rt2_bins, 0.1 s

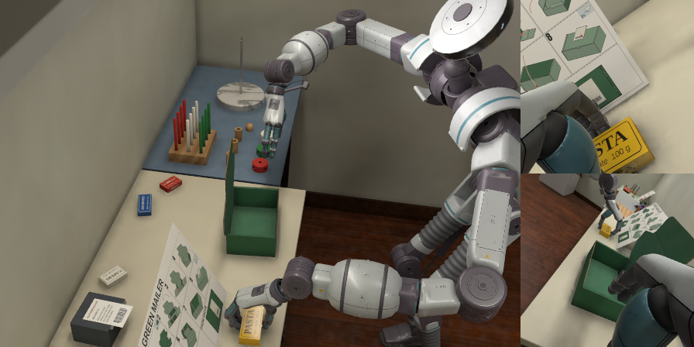R 606 -243 979, 3 7 -100, 39 92 8, 119, tips 21 -14 152, 30 130 153, 6 130 155. L 784 399 821, 2 -1 -100, -96 28 -3, 54, tips 22 -19 153, 30 -93 154, 6 -93 155. Base. Camera 1010 1578 2243, -16 -79 -60, -99 17 3

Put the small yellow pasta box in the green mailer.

0 128 128 128 128 128 128 0 128 128 128 128 128 128 128 128 128 128 128 134 128 128 128 174 128 127 128 128 129 128 128 128 128 128 128 128
